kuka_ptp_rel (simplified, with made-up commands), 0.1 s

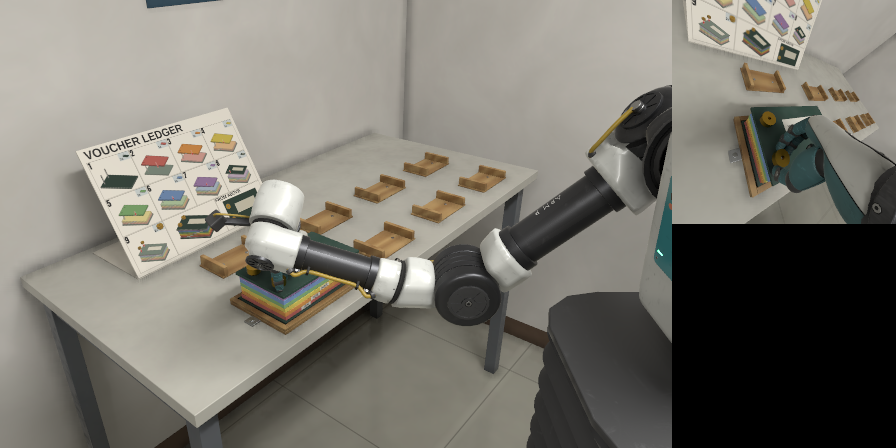R joints 42 3 69 -35 -100 73, 567 -356 90, 0 1 -100, 11 -99 -1, 20, tips 14 29 124, 24 65 125, 6 64 125, -10 40 64, -21 39 58. Torso joints 333. Base. Camera 403 518 651, 6 -89 -45, -100 -5 -2

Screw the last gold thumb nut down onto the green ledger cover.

PTP_REL {A1 3.13, A2 -0.20, A3 -5.84, A4 -0.21, A5 -2.91, A6 8.61}
GRIP(4.0)
SET_thumb({thumb_x 0.3, thumb_y -2.1, thumb_z 1.1})
SET_ring({ring_x 0.0, ring_y 0.0, ring_z -1.2})
SET_little({little_x 0.2, little_y 0.4, little_z -1.8})
